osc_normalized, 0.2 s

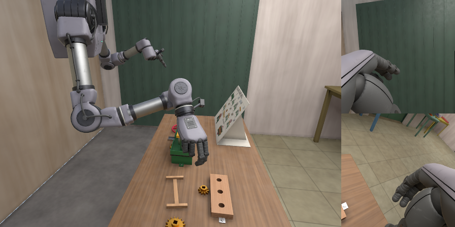R 396 -483 1057, 0 0 -100, 17 -99 0, 37, tips 15 21 124, 23 73 125, 5 73 126, -11 40 66, -27 38 60. L 448 496 1250, 60 47 -65, 13 -86 -50, 96, tips 15 12 123, 26 -105 124, 5 -106 125, -16 -106 122, -40 -102 103. Base. Camera 205 -1027 1429, 18 92 -36, 98 -19 0

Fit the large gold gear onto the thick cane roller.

[-0.034, -0.016, -0.076, 0.001, 0.000, 0.014, 0.23, 0.000, 0.000, 0.000, 0.000, 0.000, 0.000, 0.000, 0.000, 0.000, 0.000, 0.000, 0.000, 0.000, 0.000, 0.000, 0.000, 0.000, 0.000, 0.000, 0.000, 0.000, -1.00, 0.000, 0.000, 0.000, 0.000, 0.000, 0.000, 0.000, 0.000, 0.000, 0.000, 0.000, 0.000, 0.000, 0.000, 0.000, 0.000, 0.000, 0.000]
